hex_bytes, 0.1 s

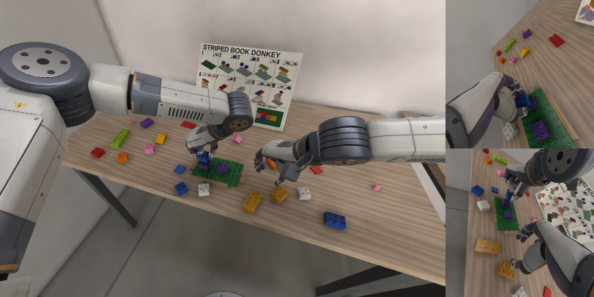R 128 402 292, 0 100 0, -58 0 81, 48, tips 15 15 124, 24 78 125, 7 78 125, -10 40 65, -21 39 60. L -62 428 392, 0 100 0, 95 0 -32, 26, tips 14 -25 124, 24 -65 125, 7 -66 125, -10 -41 57, -21 -40 52. Base. Head -2 46. Camera 1242, 0 72 70, 100 0 0

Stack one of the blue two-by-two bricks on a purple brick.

8008008008008008007FF8008008008008008008008008008008008008008008008047FE81F800800800E36800800800800800800800800800800800800800800800800800800800800
